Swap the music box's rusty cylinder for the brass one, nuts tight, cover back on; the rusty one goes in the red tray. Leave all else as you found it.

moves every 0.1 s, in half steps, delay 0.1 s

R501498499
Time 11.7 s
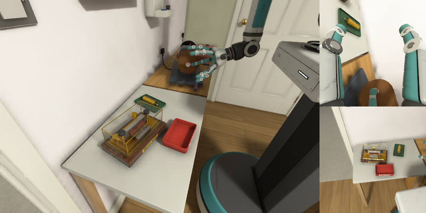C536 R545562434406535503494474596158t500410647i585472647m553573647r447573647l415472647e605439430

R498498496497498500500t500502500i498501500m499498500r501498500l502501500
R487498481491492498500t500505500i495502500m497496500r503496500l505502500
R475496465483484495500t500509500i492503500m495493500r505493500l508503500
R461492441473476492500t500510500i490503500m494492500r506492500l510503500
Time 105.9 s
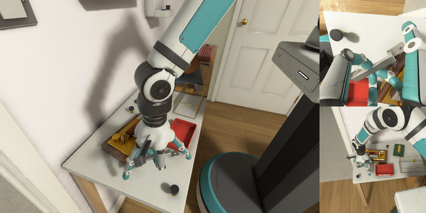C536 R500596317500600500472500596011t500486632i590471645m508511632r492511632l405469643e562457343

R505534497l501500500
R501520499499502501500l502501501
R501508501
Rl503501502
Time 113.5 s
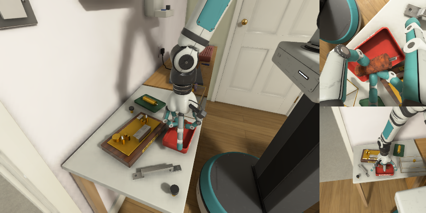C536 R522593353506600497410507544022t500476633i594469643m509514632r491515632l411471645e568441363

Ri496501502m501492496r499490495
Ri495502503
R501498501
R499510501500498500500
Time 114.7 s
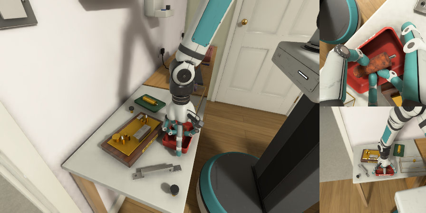C536 R522601353507600497410507543023t500476633i589471645m511514632r490514632l411471645e563447362

hold
Rr498491497
R501500501t500508495m499495497r501495497
Rt500503498m500498499r499497499
Rt500499500m500500499r500501500
Rm501500500
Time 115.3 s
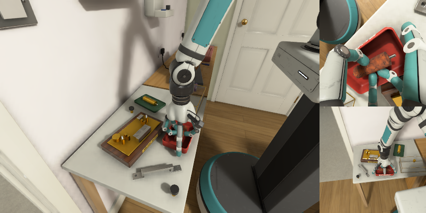C536 R522602353507600497410507543024t500476633i589471645m511514633r490514632l411471645e563448362

Rt500499500m501501500r499501500
Rt500498500i507498496m503504500r497504500l493498497
Rt500499500i513496492m503505500l485495491
Rt500501500i518494489r497504501l485495491
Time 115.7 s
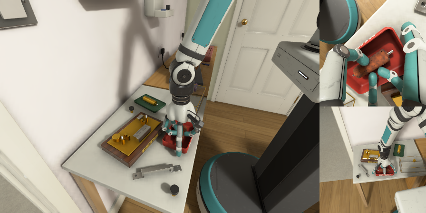C536 R522602353507600497410507543028t500474633i592470644m513515632r488516632l408470644e563448362

R501496501t500502500i514495490l488496492
R501482501i509497493m501502501l491497493
R503466503t500499500m501503500r499502500
R502450504500506500500t500497500i504499497m502503500r498503500l495498496
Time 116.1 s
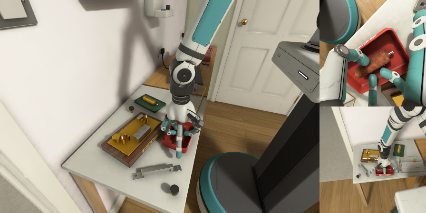C536 R522599353506600497410507543032t500475633i608465634m514519633r486519633l393465634e565445363

R498440509501516501500i504499497l496499497
R485436532501534501500m501502500l497499497
R472438558501550501500i502499498
R458456580501564501500l499500499
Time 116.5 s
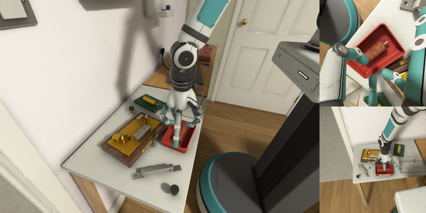C536 R519587358505600496420506559038t500473633i612464630m516521632r484522633l389464631e571437367

R452478591501574501500l496499496
R449492594501580501500l496499496
R451496595501584501500
R451496595501586501500l498499498
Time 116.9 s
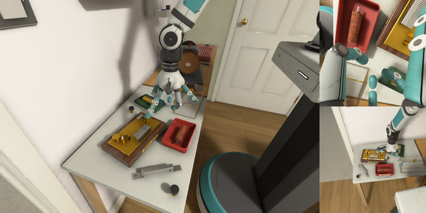C536 R508582378502600495464505593038t500472633i612463630m516522633r484522633l390465632e569439378

R452498594500586500500
R451502595499582501500
R452508594499576501500l496499496
R458528580499566501500
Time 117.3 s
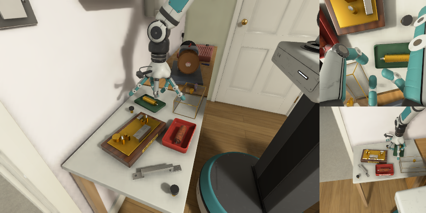C536 R497583398499600494527506596038t500472633i612463630m516522633r484522633l390464632e565446389

R467550564499556501500
R480554541500540503500
R493544517501524501500
R500524503501510501500
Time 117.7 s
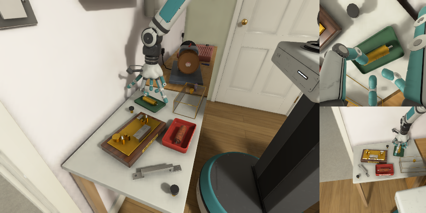C536 R490593410496600494560507580038t500472633i612463630m516522633r484522633l389464631e560456394

R503506500
hold
hold
hold
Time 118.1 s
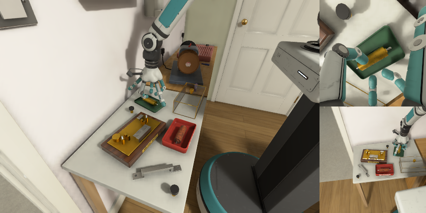C536 R490595410496600495562507578038t500472633i612463630m516522633r484522633l389464631e559457394

R501510501
R500524500
R500530500
R500526500
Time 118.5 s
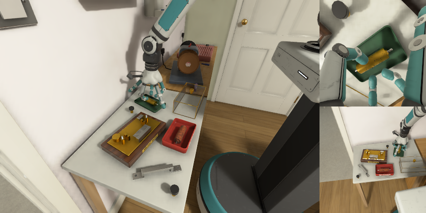C536 R490599410496600495562507578038t500472633i612463630m516522633r484522633l389464631e558460395

R503520500
R503512500
R501506501
hold
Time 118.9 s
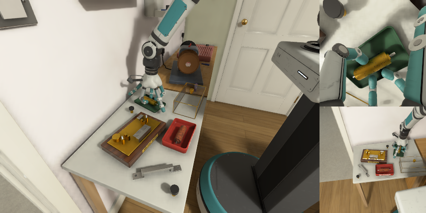C536 R490603410496600495562507578038t500472633i612463630m516522633r484522633l389464631e556462395

hold
Rt500502500m499499500r501499500l498499498
Rt500505500m497496500r503496500
Rt500505500
Rt500505500m497496500r503496500
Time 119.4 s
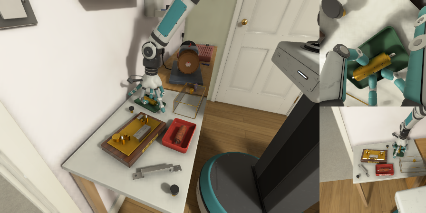C536 R490603410496600495562507578031t500476633i612463630m514519633r486519633l389464631e556463395

Rt500504500m497496500r503496500
R503498500t500502500m497496500r503496500
Rt500500499m500499499r500499499
Rt500504497i500501500m499497497r501497497l499500499
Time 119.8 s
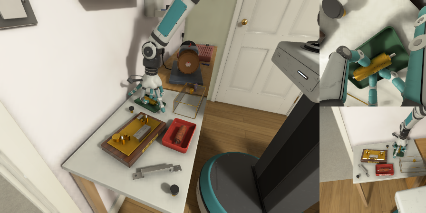C536 R490603410496600495562507578026t500478633i612463630m512517633r488517633l389464631e556462395

Rt500508494i497501503m497495495r503495495l502501502
Rt500510493i494502505m496493494r504493494l505502505
Rt500509494i493502505l507502506
Ri493502505m496492495r504492495l507502506
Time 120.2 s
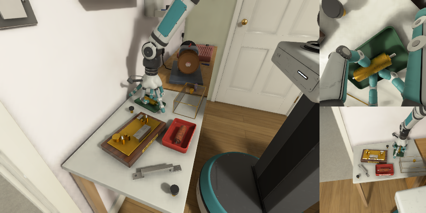C536 R490603410496600495562507578025t500479632i606466635m511517632r489517632l393466635e556463395

Ri494502505l506502504
Rt500509494i494502504r502491495l504501503
Ri494502504m498492495l504501502
R501494501i496501502l505501503
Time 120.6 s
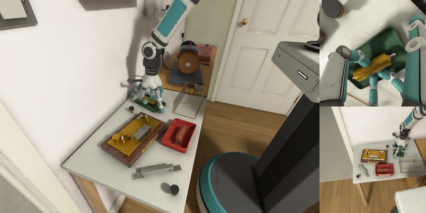C536 R490603410496600495562507578025t500479632i598468641m510517632r490517632l399467639e556463395

R500480500i496501502l503501502
R501462496499496499500i496501502m499491495l505502503
R497450473499480499500i495502503r501491495
R491446450498460496500i495502502l503501501
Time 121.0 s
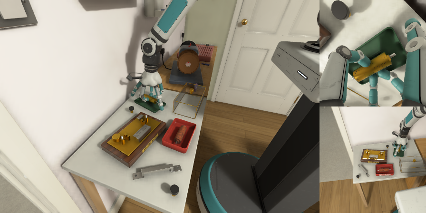C536 R489596408496600494557507582025t500479632i594469643m510517632r490517632l405469643e558458393

R487454424497442495500l502501501
R483464410497430495500l502501501
R484474406494422495500i499500501l504501502
R483478410491420495500
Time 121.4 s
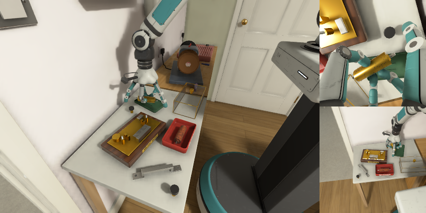C536 R486589389504600492510508599025t500479633i590471644m510517632r490517632l408470644e557456384

R483482413488420495500
R485482415486420495500m500490495r500490495
R485482412486422495500
R483484408484424497500
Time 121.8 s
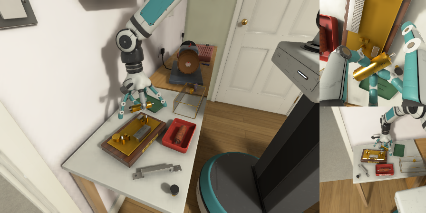C536 R482585370515598489452517586024t500478633i590471645m510517632r490517632l410471645e554461375

R484500409483430498500
R487516419484440500500
R491528447489458501500
R497530476493476499500m501490495r499490495l501500500
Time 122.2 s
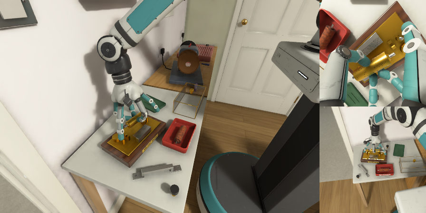C536 R479588352521597487420525555024t500478633i589471645m510517632r490517632l410471645e550470367

R501518496
hold
R503496503499500501500
hold
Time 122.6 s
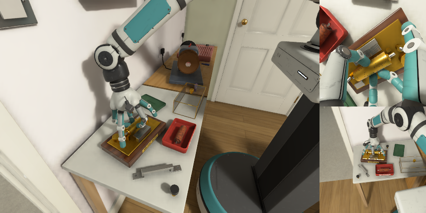C536 R479591352522596486418526551024t500478633i589471645m510516632r490516632l411471645e549473366

Rm502490495r498490495
hold
hold
R503498500500502500500
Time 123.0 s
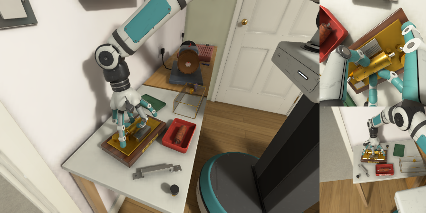C536 R479591352522596486418526551024t500478633i589471645m511516632r489516632l411471645e549472367

R501500499
R501504501m503491496r497490495
R501506501
R501506501
